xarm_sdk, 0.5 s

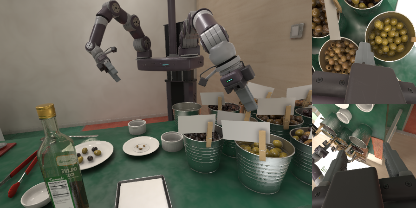R 456 -46 271, -3 73 -68, -61 -55 -57, 72. L 505 613 204, -16 46 -87, 99 4 -16, 0. Camera 1052 690 376, -75 -60 -29, -61 79 -7
right.set_servo_cartesian([456.1, -45.8, 270.7, -140.1, 27.3, -26.8])
right.set_gripper_position(656)
left.set_servo_cartesian([505.5, 612.5, 204.0, -169.4, -27.4, 87.6])
left.set_gripper_position(0)

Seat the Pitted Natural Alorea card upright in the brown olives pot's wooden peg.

right.set_servo_cartesian([456.2, -45.6, 270.8, -140.1, 27.3, -26.8])
left.set_servo_cartesian([504.6, 612.9, 199.7, -169.2, -27.1, 87.5])
